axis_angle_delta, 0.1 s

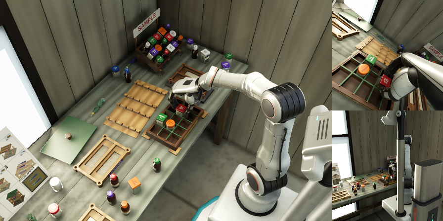R 543 -197 86, 1 0 -100, 100 1 1, 44, tips 22 34 177, 34 98 178, 9 99 178, -14 60 81, -31 58 74. Base. Camera 60 653 1288, 35 -52 -78, -83 -55 -1

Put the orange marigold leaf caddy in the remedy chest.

position: 0.0 0.2 1.9; rotation: -0.03 -0.01 -1.00 0.3; gripper: 4.7; thumb: 0.0 -0.2 0.0; index: 0.0 0.2 0.0; middle: 0.0 0.2 0.0; ring: 0.0 -0.2 0.9; little: 0.0 -0.2 0.6
base: 0.0 0.0 0.0
